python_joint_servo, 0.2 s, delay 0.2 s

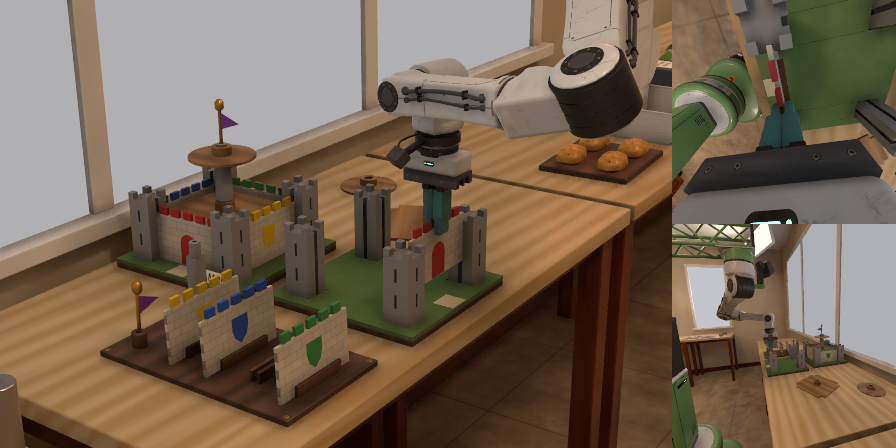R joints -121 74 115 132 -62 -83 74, 479 197 143, 0 0 -100, 100 -1 0, 5. Torso joints 558. Base. Camera -371 1609 771, 56 -75 -35, -81 -59 -2
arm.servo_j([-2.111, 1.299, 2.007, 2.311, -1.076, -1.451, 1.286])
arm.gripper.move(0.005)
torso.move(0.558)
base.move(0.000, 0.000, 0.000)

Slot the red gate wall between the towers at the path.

arm.servo_j([-2.112, 1.258, 2.086, 2.250, -0.997, -1.397, 1.305])
arm.gripper.move(0.000)
